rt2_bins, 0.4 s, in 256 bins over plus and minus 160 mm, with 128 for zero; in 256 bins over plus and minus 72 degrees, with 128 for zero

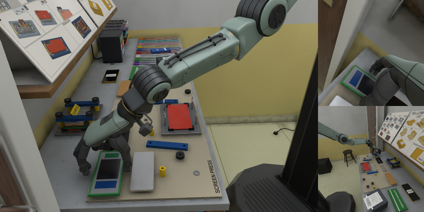R 829 82 36, 3 -1 -100, 94 -33 3, 85, tips 20 4 149, 31 108 150, 8 109 150, -13 49 80. Base. Camera 853 602 504, -28 -82 -50, -94 34 -3

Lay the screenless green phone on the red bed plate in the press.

0 128 128 123 128 129 128 66 128 128 128 128 128 128 128 128 128 128 128 128 128 128 128
